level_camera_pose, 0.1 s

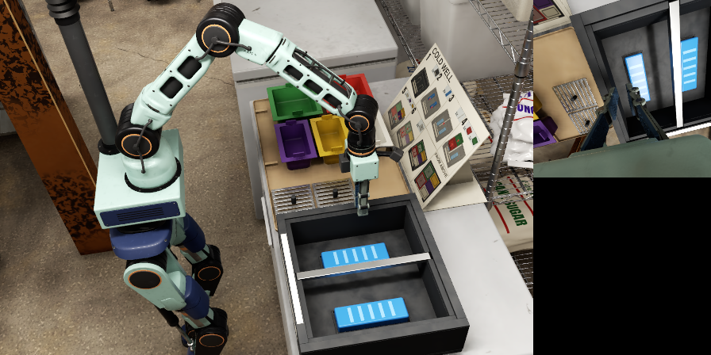R 135 1145 998, 1 100 -6, 12 -6 -99, 20. Base. Camera 1316, -6 72 70, 100 9 0
R534786499501600494512494401020 B500500500

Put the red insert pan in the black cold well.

R535786515502600495512495401020
